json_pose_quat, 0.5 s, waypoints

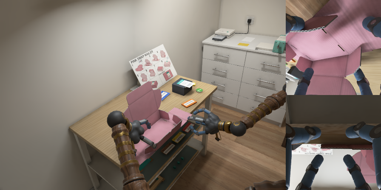R 679 -233 792, 96 -3 -28, 22 70 68, 72, tips 0 -46 179, 46 0 179, 0 46 179, -46 0 179. L 780 153 868, 4 -49 -87, -7 87 -50, 147, tips 0 84 179, 83 0 179, 0 -83 179, -83 0 179. Base. Camera 172 698 1683, 60 -59 -54, -74 -67 -10
{"right": {"position": [0.679, -0.233, 0.792], "rotation": [0.558, 0.319, 0.733, 0.222], "gripper": 0.072, "thumb": [0.000, -0.046, 0.179], "index": [0.046, 0.000, 0.179], "middle": [0.000, 0.046, 0.179], "ring": [-0.046, 0.000, 0.179]}, "left": {"position": [0.780, 0.153, 0.868], "rotation": [0.011, -0.038, 0.966, -0.256], "gripper": 0.147, "thumb": [0.000, 0.084, 0.179], "index": [0.083, 0.000, 0.179], "middle": [0.000, -0.083, 0.179], "ring": [-0.083, 0.000, 0.179]}, "base": [0.000, 0.000, 0.000]}

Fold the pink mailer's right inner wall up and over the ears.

{"right": {"position": [0.730, -0.226, 0.792], "rotation": [0.445, 0.339, 0.809, 0.181], "index": [0.046, 0.000, 0.178], "ring": [-0.046, 0.000, 0.178]}, "left": {"rotation": [0.009, -0.033, 0.966, -0.256], "index": [0.082, 0.000, 0.179], "ring": [-0.081, 0.000, 0.179]}, "base": [0.000, 0.000, 0.001]}
